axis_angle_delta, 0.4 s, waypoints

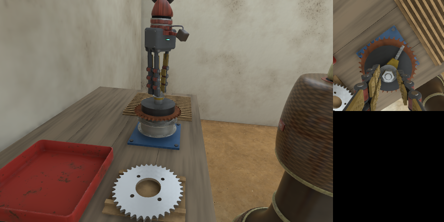R 646 174 176, -1 0 -100, -38 -93 0, 33. Camera 465 744 356, 23 -89 -40, -96 -28 6

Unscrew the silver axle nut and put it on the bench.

position: 0.0 0.0 -0.1; rotation: -0.01 0.00 -1.00 56.1
